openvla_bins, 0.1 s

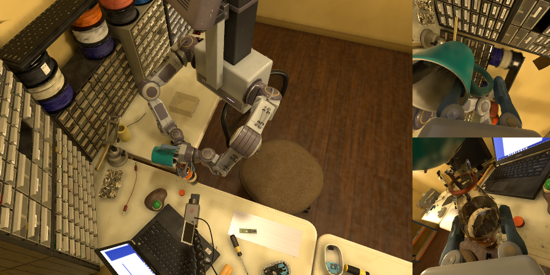R -96 155 1253, 25 91 -33, -90 35 28, 58. L -166 53 1116, -97 -15 17, -7 -54 -84, 41. Base. Camera 1282, -2 -53 -85

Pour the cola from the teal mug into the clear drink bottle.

128 128 128 127 128 128 185 129 128 128 129 126 129 112 128 128 128
